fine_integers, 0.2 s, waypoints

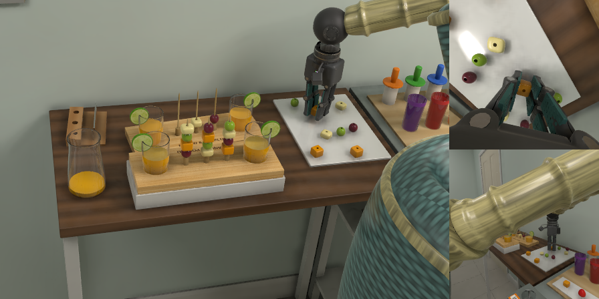R 675 -334 37, 0 0 -100, 96 27 0, 21. Base. Camera -300 770 955, 62 -51 -59, -60 -80 7
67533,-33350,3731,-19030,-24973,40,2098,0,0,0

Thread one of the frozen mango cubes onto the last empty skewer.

68003,-31917,5898,-19310,-24753,24,1464,-7,1,-2
